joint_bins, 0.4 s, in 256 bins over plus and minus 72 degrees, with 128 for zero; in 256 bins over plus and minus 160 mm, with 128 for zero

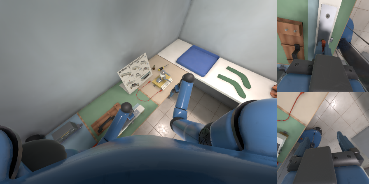R joints 24 13 101 0 -115 -24, 468 -387 968, 0 0 -100, 0 -100 0, 94. L joints -34 -8 111 0 -102 -17, 331 49 882, 0 0 -100, -77 -64 0, 11. Torso joints 774. Base. Camera 98 -7 1684, 51 -5 -86, -10 -100 0

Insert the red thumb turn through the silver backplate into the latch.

128 128 128 128 128 128 255 128 128 127 128 130 128 0 128 128 128 128
